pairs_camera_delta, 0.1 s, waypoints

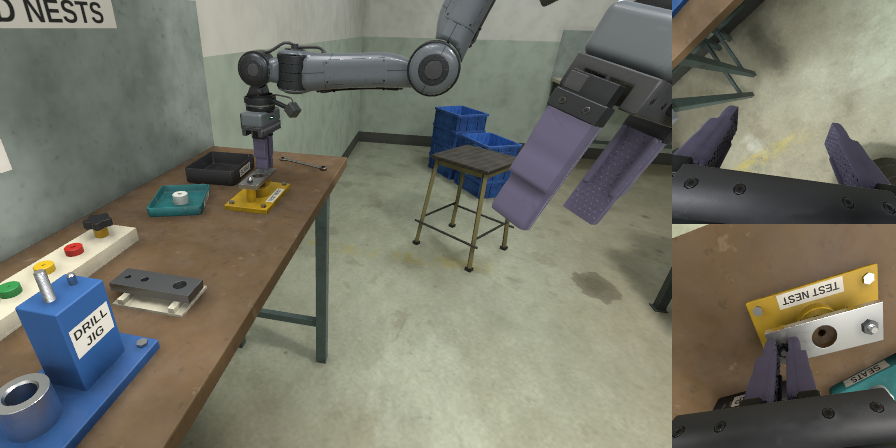R -169 -145 907, -2 89 46, -31 43 -85, 12. L 165 -15 285, -32 80 50, 82 -3 57, 94. Camera 364, 2 -89 -46

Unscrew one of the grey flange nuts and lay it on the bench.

R: position x=+0 y=+1 z=+0 rotation rx=+0.8 ry=-34.6 rz=-17.9 grip=-12 | L: position x=+0 y=+0 z=+0 rotation rx=+0.0 ry=-0.3 rz=-0.1
